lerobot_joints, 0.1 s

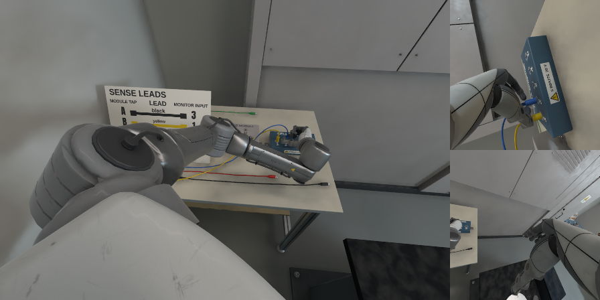R joints 94 62 -45 107 -100 103 -117, 544 -144 558, 0 0 -100, 100 0 0, 104, tips 9 -10 133, 25 112 135, 7 113 135, -11 113 131. L joints 46 30 -73 76 -6 -91 43, 712 294 74, 4 86 -51, -100 6 1, 8, tips 17 -33 122, 18 -68 124, 7 -47 79, -11 -43 71. Torso joints 863. Base. Head 46 51. Camera 110 54 706, 44 46 -77, 72 -70 0
{"right_j1.pos": 93.7, "right_j2.pos": 61.8, "right_j3.pos": -45.1, "right_j4.pos": 107.5, "right_j5.pos": -99.9, "right_j6.pos": 103.4, "right_j7.pos": -117.4, "right_grip.pos": 100, "right_thumb_x.pos": 8.8, "right_thumb_y.pos": -9.9, "right_thumb_z.pos": 133.1, "right_index_x.pos": 24.9, "right_index_y.pos": 112.2, "right_index_z.pos": 134.9, "right_middle_x.pos": 6.5, "right_middle_y.pos": 112.7, "right_middle_z.pos": 135.3, "right_ring_x.pos": -11.4, "right_ring_y.pos": 113.1, "right_ring_z.pos": 131.3, "left_j1.pos": 45.5, "left_j2.pos": 30.5, "left_j3.pos": -72.9, "left_j4.pos": 75.6, "left_j5.pos": -6.3, "left_j6.pos": -90.9, "left_j7.pos": 43.1, "left_grip.pos": 8, "left_thumb_x.pos": 16.8, "left_thumb_y.pos": -33.4, "left_thumb_z.pos": 122.5, "left_index_x.pos": 18.1, "left_index_y.pos": -67.6, "left_index_z.pos": 123.7, "left_middle_x.pos": 7.2, "left_middle_y.pos": -47.3, "left_middle_z.pos": 79.3, "left_ring_x.pos": -10.8, "left_ring_y.pos": -43.1, "left_ring_z.pos": 70.9, "t1.pos": 862.9, "forward.pos": 0.0, "left.pos": 0.0, "turn_left.pos": 0.0, "pan.pos": 45.8, "tilt.pos": 50.6}

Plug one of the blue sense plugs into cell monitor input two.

{"right_j1.pos": 93.6, "right_j2.pos": 61.8, "right_j3.pos": -45.1, "right_j4.pos": 107.5, "right_j5.pos": -99.9, "right_j6.pos": 103.3, "right_j7.pos": -117.3, "right_grip.pos": 100, "right_thumb_x.pos": 8.8, "right_thumb_y.pos": -9.9, "right_thumb_z.pos": 133.1, "right_index_x.pos": 24.9, "right_index_y.pos": 112.2, "right_index_z.pos": 134.9, "right_middle_x.pos": 6.5, "right_middle_y.pos": 112.7, "right_middle_z.pos": 135.4, "right_ring_x.pos": -11.4, "right_ring_y.pos": 113.0, "right_ring_z.pos": 131.4, "left_j1.pos": 46.2, "left_j2.pos": 31.3, "left_j3.pos": -73.2, "left_j4.pos": 77.1, "left_j5.pos": -5.4, "left_j6.pos": -91.9, "left_j7.pos": 43.1, "left_grip.pos": 8, "left_thumb_x.pos": 16.6, "left_thumb_y.pos": -33.4, "left_thumb_z.pos": 122.4, "left_index_x.pos": 18.1, "left_index_y.pos": -67.2, "left_index_z.pos": 123.7, "left_middle_x.pos": 6.2, "left_middle_y.pos": -47.3, "left_middle_z.pos": 80.3, "left_ring_x.pos": -10.8, "left_ring_y.pos": -43.2, "left_ring_z.pos": 70.5, "t1.pos": 863.4, "forward.pos": 0.0, "left.pos": 0.0, "turn_left.pos": 0.0, "pan.pos": 45.7, "tilt.pos": 50.6}
